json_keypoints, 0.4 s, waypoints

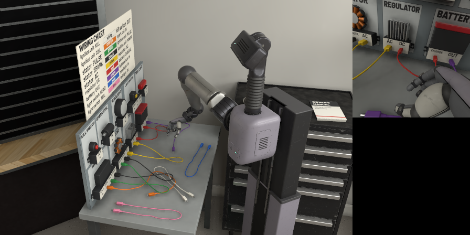R 178 -518 61, 47 41 -78, 66 -75 0, 16, tips 13 19 104, 12 60 105, 6 36 62, -8 34 55. Base. Camera 836 1043 1122, -35 -80 -49, -91 40 -1
{"arm": {"points": [122.2, -567.7, 154.8, 166.3, -504.4, 61.0, 190.4, -531.7, 61.1], "thumb": [12.6, 18.8, 104.4], "index": [12.4, 59.7, 105.1], "middle": [5.5, 36.0, 62.2], "ring": [-8.2, 33.9, 55.4]}, "base": [0.0, 0.0, 0.000]}

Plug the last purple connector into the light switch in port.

{"arm": {"points": [144.4, -584.1, 129.6, 162.0, -496.9, 47.0, 195.4, -511.0, 47.1], "thumb": [12.6, 18.3, 104.7], "index": [12.3, 59.9, 105.1], "middle": [5.5, 36.2, 61.7], "ring": [-8.2, 34.0, 54.8]}, "base": [0.1, -0.1, 0.000]}
